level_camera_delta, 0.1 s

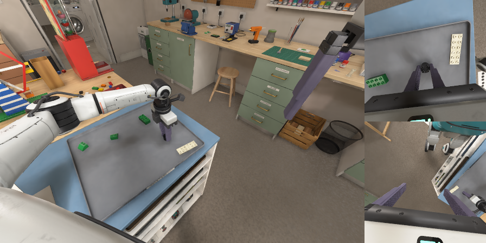R 269 180 183, 0 100 0, -94 0 34, 128. L -77 542 443, 0 100 0, 62 0 -79, 30. Base. Head 20 45. Camera 1368, 0 71 71, 100 0 0

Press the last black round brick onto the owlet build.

L495479499500500500470 B500500500 E499500
